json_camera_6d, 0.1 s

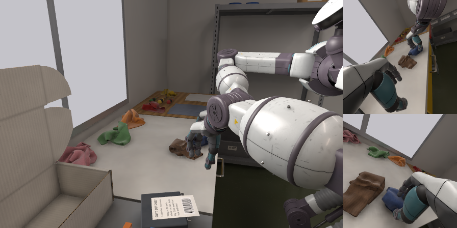R 160 101 1044, -13 90 42, -67 -39 63, 39, tips 21 28 153, 30 88 155, 5 88 155. L 102 145 726, -5 92 40, 41 38 -83, 55, tips 21 -20 153, 30 -96 155, 5 -96 155. Base. Camera 1273, 1 -95 -31
{"right": {"position": [0.160, 0.101, 1.044], "rotation": [-0.731, 0.197, -0.653, -0.670, -0.394, 0.630], "gripper": 0.039, "thumb": [0.021, 0.028, 0.153], "index": [0.030, 0.088, 0.155], "middle": [0.005, 0.088, 0.155]}, "left": {"position": [0.102, 0.145, 0.726], "rotation": [0.909, -0.125, 0.396, 0.413, 0.381, -0.827], "gripper": 0.055, "thumb": [0.021, -0.020, 0.153], "index": [0.030, -0.096, 0.155], "middle": [0.005, -0.096, 0.155]}, "base": [0.000, 0.000, 0.000]}

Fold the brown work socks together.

{"right": {"position": [0.160, 0.084, 1.039], "rotation": [-0.719, 0.200, -0.666, -0.688, -0.346, 0.638], "gripper": 0.044, "thumb": [0.021, 0.026, 0.154], "index": [0.030, 0.089, 0.155], "middle": [0.005, 0.090, 0.155]}, "left": {"position": [0.103, 0.145, 0.726], "rotation": [0.910, -0.123, 0.396, 0.412, 0.382, -0.828], "gripper": 0.055, "thumb": [0.021, -0.021, 0.153], "index": [0.030, -0.096, 0.155], "middle": [0.006, -0.096, 0.155]}, "base": [0.000, 0.000, 0.000]}
